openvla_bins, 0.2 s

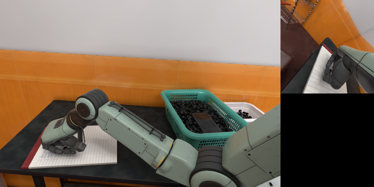R -265 204 612, -6 75 65, -100 -9 1, 0, tips 22 44 129, 25 65 131, 8 53 81, -13 50 72. Camera 470, 5 -90 -43

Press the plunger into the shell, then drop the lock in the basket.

128 128 129 128 128 128 1 128 128 128 128 128 128 128 128 128 128 128 128
